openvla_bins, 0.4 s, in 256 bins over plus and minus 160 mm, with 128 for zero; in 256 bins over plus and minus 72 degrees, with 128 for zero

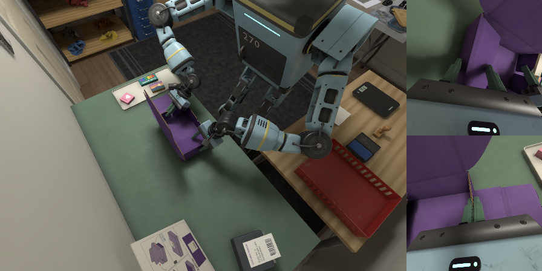R -181 -109 978, -65 70 31, -60 -71 37, 2. L -24 34 884, -56 39 73, -54 -84 4, 56. Base. Camera 857, 4 -48 -87

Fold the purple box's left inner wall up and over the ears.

128 128 128 128 128 128 0 124 134 133 116 136 123 88 128 128 128
